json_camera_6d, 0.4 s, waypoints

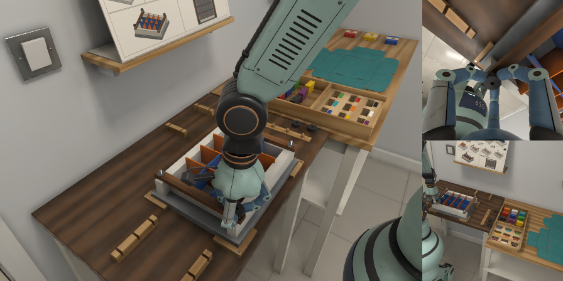R 51 147 586, 2 78 62, 37 -58 73, 21, tips 0 -19 130, 18 7 131, -14 12 131. Base. Camera 554, -2 -79 -61
{"arm": {"position": [0.051, 0.147, 0.586], "rotation": [-0.931, -0.215, 0.297, 0.366, -0.583, 0.726], "gripper": 0.021, "thumb": [0.000, -0.019, 0.130], "index": [0.018, 0.007, 0.131], "middle": [-0.014, 0.012, 0.131]}, "base": [0.000, 0.000, 0.000]}

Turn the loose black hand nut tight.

{"arm": {"position": [0.052, 0.147, 0.584], "rotation": [-0.851, -0.315, 0.419, 0.524, -0.532, 0.665], "gripper": 0.006, "thumb": [0.000, -0.004, 0.121], "index": [-0.010, 0.002, 0.112], "middle": [0.006, -0.007, 0.111]}, "base": [0.000, 0.000, 0.000]}
